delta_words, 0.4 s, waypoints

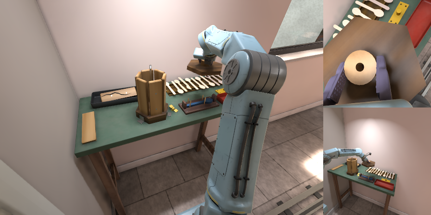R 252 286 750, 30 71 63, 90 1 -44, 46. Base. Head -21 38. Camera 1593, 0 61 79, 100 0 0

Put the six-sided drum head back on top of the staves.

R left 144 up 57 near 37 ccw 6 close 9 B500500500 E501500
